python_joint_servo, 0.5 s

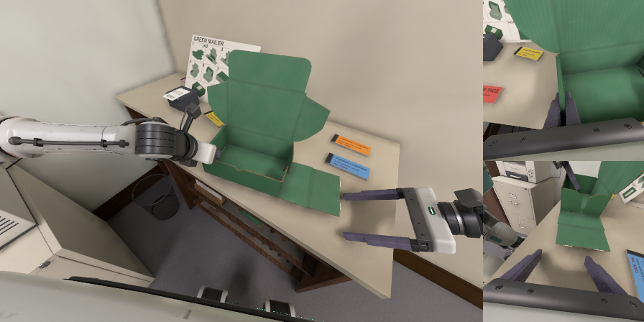R joints 43 90 -67 113 -42 46 -85, 377 -253 20, 19 76 -61, 97 -24 0, 109. L joints 89 54 -100 128 42 -65 -107, 516 158 62, 65 -16 -74, -24 -97 0, 9. Torso joints 280. Base. Camera 148 12 448, 66 10 -74, 15 -99 0
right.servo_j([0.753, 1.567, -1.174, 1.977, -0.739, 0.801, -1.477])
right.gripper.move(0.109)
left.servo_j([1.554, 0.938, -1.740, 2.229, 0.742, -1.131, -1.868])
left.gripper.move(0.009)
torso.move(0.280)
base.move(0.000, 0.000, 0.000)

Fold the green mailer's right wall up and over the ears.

right.servo_j([0.871, 1.382, -1.143, 2.104, -1.107, 0.758, -0.973])
left.servo_j([1.520, 0.936, -1.752, 2.221, 0.696, -1.113, -1.852])
left.gripper.move(0.000)
